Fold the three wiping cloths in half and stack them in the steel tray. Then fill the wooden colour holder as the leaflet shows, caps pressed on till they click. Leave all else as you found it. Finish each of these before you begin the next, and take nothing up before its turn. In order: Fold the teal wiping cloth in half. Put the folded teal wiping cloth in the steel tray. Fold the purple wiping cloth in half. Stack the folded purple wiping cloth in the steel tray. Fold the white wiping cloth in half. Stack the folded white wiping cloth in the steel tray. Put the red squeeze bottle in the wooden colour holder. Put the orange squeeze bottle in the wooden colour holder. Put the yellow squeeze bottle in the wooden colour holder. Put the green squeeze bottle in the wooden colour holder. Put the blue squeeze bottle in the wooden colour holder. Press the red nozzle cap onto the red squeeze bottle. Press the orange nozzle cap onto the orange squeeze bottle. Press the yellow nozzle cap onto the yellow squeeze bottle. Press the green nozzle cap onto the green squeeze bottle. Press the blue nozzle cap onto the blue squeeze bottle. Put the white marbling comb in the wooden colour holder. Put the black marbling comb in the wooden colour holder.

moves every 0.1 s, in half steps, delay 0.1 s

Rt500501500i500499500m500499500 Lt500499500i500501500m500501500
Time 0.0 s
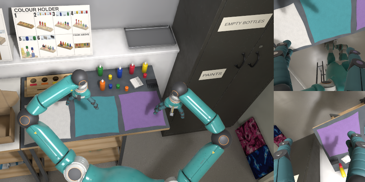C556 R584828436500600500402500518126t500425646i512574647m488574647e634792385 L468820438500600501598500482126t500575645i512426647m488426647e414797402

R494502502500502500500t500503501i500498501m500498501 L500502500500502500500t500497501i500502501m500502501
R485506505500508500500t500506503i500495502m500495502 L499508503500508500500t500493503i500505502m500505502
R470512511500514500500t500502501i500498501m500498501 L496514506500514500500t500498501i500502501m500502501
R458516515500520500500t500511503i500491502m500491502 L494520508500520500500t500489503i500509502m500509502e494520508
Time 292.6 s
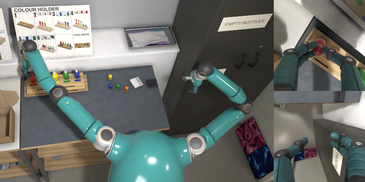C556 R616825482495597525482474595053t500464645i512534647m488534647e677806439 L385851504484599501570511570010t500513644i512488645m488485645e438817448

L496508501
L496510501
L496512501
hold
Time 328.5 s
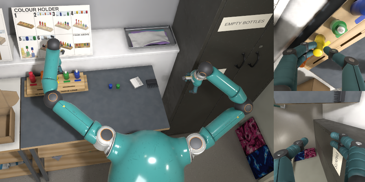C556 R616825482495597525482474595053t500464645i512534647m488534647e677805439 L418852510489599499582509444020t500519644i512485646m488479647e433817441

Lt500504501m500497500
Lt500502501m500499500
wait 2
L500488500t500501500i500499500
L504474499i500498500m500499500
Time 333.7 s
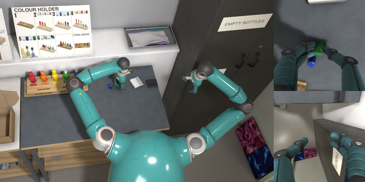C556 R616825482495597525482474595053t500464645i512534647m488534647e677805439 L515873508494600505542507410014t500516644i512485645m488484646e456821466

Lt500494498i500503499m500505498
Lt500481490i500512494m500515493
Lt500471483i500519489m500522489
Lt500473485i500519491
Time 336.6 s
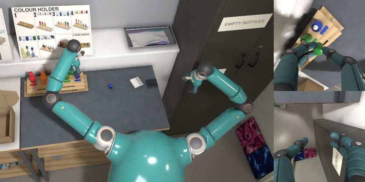C556 R616825482495597525482474595053t500464645i512534647m488534647e677805439 L443844506489599504576511436010t500513643i512487645m488485645e432814438

L452506521
L471504514501498502500
L486504507501498502500
hold
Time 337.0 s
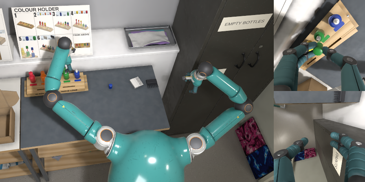C556 R616825482495597525482474595053t500464645i512534647m488534647e677805439 L432845510489599504579511439010t500513643i512487645m488485645e433814440

hold
hold
L501500502
L502500506
L505500507
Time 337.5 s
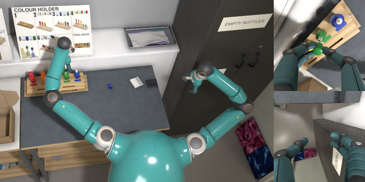C556 R616825482495597525482474595053t500464645i512534647m488534647e677805439 L432845510488599504579512440010t500513643i512487645m488485645e433814440

L507500508t500475487i500521490m500523490
L509502507
L508504510
L505506507
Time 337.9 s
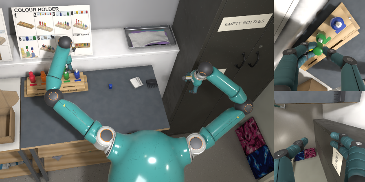C556 R616825482495597525482474595053t500464645i512534647m488534647e677805439 L433845512488599504579512440010t500513643i512487645m488485646e434814441

L503510503
L502514499
L500514500
L500514500
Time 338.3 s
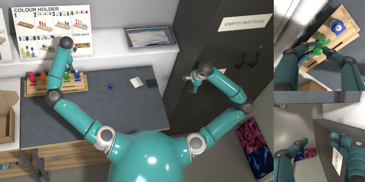C556 R616825482495597525482474595053t500464645i512534647m488534647e677805439 L434847513488599504579512440010t500513643i512487645m488485646e434814442

L500514500
L500512500
L500510500499500498500
L500508500
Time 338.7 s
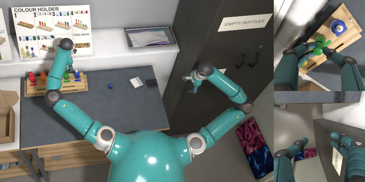C556 R616825482495597525482474595053t500464645i512534647m488534647e677805439 L434850513488599504579512440010t500513643i512487645m488485646e434815441

L500506500
L500504500
hold
hold
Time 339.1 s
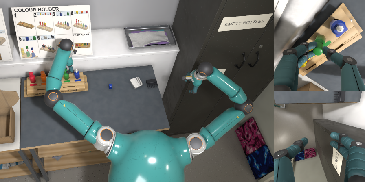C556 R616825482495597525482474595053t500464645i512534647m488534647e677805439 L434851513489599504579511440010t500513643i512487645m488485646e433816441

L500504500
L500508500
L498510501
L499514503500500500500
L499516503
L498518501
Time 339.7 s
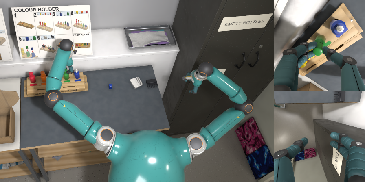C556 R616825482495597525482474595053t500464645i512534647m488534647e677805439 L434852513489599504579512440010t500513643i512487645m488485646e433816441

L498522501
L498524501
L499526503
L497528503
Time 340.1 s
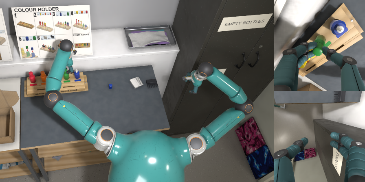C556 R616825482495597525482474595053t500464645i512534647m488534647e677805439 L434852513489599505579512440010t500513643i512487645m488485645e433816440

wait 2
L499522503
L499516503
L499512503
L498506501
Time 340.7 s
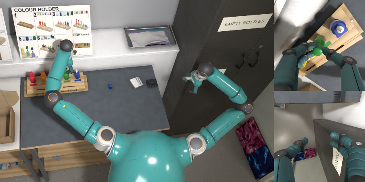C556 R616825482495597525482474595053t500464645i512534647m488534647e677805439 L434852513489599505579512440010t500513643i512487645m488485646e433816441

L498502501
L499496503
L501492502
L500488500t500474486i500520491m500522490
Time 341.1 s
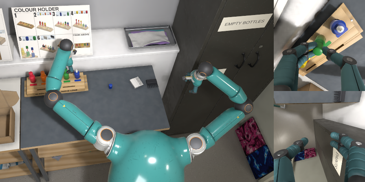C556 R616825482495597525482474595053t500464645i512534647m488534647e677805439 L434852513489599504579511440010t500513643i512487645m488485646e433816441

hold
hold
hold
L500502500
L500506500
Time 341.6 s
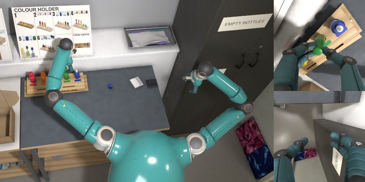C556 R616825482495597525482474595053t500464645i512534647m488534647e677805439 L434850513489599504579511440010t500513643i512487645m488485646e434815441

L500508500
L500508500t500480490i500516494m500517493
Lt500493497i500506498m500506498
Lt500501500i500499500m500499500
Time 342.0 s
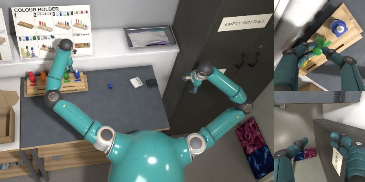C556 R616825482495597525482474595053t500464645i512534647m488534647e677805439 L434852513489599504579511440010t500513643i512487645m488485646e433816441

Lt500502500i500498500m500498500
Lt500503500i500497500m500497500
Lt500504500i500496500m500497500
Lt500508501i500493500m500493500
Li500493501
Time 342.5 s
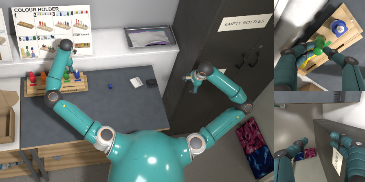C556 R616825482495597525482474595053t500464645i512534647m488534647e677805439 L434852513489599504579511440019t500518644i512482646m488481646e433816441

Lt500505501m500496500
Lt500503501
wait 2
L502486499t500501500i500499500
L506472498t500502500m500499500
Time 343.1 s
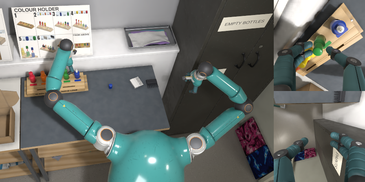C556 R616825482495597525482474595053t500464645i512534647m488534647e677805439 L434852513489599504579511440031t500525645i512476647m488476646e433816441

L523468492i500499500
L541470484500502500500t500501500
L560478477498504501500
L576488475497504499500
